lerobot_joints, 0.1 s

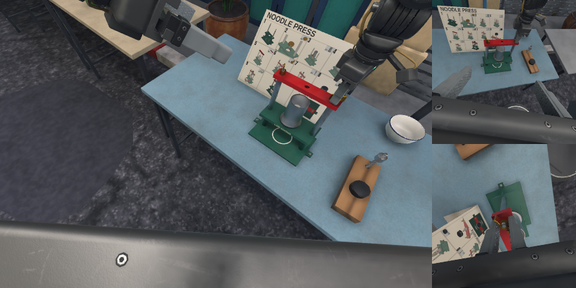R joints 118 38 -119 105 -74 18 110, 522 -300 280, 1 0 -100, -70 72 0, 17. L joints 121 36 -70 138 -62 5 -30, 402 41 512, 38 -67 -64, -86 -50 2, 110. Torso joints 709. Base. Camera 119 4 670, 52 3 -85, 6 -100 0
{"right_j1.pos": 118.3, "right_j2.pos": 37.6, "right_j3.pos": -118.6, "right_j4.pos": 104.8, "right_j5.pos": -74.0, "right_j6.pos": 18.5, "right_j7.pos": 110.0, "right_grip.pos": 16, "left_j1.pos": 121.3, "left_j2.pos": 35.7, "left_j3.pos": -70.1, "left_j4.pos": 137.8, "left_j5.pos": -62.3, "left_j6.pos": 4.8, "left_j7.pos": -29.7, "left_grip.pos": 100, "t1.pos": 709.3, "forward.pos": 0.0, "left.pos": 0.0, "turn_left.pos": 0.0}

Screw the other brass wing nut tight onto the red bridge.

{"right_j1.pos": 118.2, "right_j2.pos": 37.5, "right_j3.pos": -118.6, "right_j4.pos": 104.6, "right_j5.pos": -74.0, "right_j6.pos": 18.5, "right_j7.pos": 110.8, "right_grip.pos": 39, "left_j1.pos": 121.3, "left_j2.pos": 35.7, "left_j3.pos": -70.1, "left_j4.pos": 137.7, "left_j5.pos": -62.3, "left_j6.pos": 4.9, "left_j7.pos": -29.7, "left_grip.pos": 100, "t1.pos": 709.3, "forward.pos": 0.1, "left.pos": 0.0, "turn_left.pos": 0.0}
